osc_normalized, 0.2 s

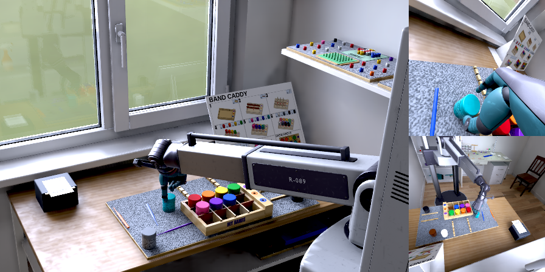R 794 -18 77, 0 1 -100, 51 -86 0, 32, tips 15 13 122, 15 83 123, 6 36 87, -9 31 78, -19 32 70. Base. Camera -386 1012 1000, 64 -65 -41, -70 -71 3

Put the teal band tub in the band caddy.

[0.001, -0.003, -0.054, 0.000, 0.000, 0.000, 0.57, 0.000, 0.041, 0.000, 0.000, -0.042, 0.000, 0.000, 0.000, 0.000, 0.000, 0.000, 0.000, 0.000, 0.000, 0.000, 0.000, 0.000, 0.000]
